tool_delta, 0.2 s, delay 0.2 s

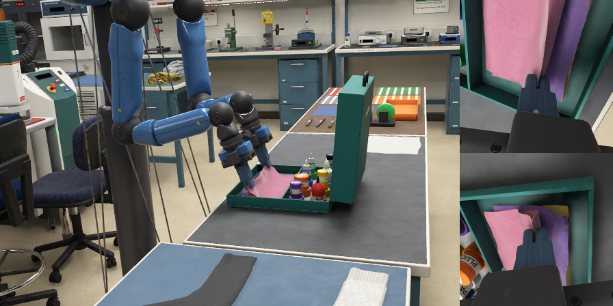R 25 525 1484, 32 94 -11, -89 34 31, 2. L 89 525 1668, 32 94 -10, -89 34 31, 2. Base. Camera 586, -2 28 96, 100 6 0

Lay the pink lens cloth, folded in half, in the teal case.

R500522512499500500498 L501521511498500500499 B500500500
